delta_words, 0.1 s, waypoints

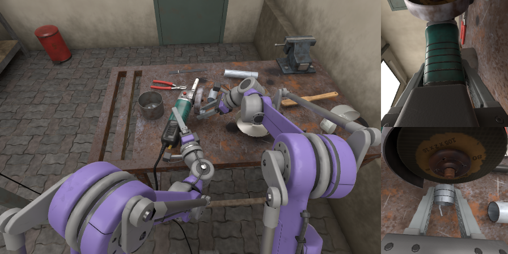R 46 643 550, -68 71 19, 28 2 96, 35. L -55 567 466, -37 1 93, 0 100 -1, 60. Camera 665, 0 80 60, 100 0 0

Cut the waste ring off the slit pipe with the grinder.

R left 1 down 5 tipright 1 close 10 L left 1 up 3 near 1 tipaway 0 close 10
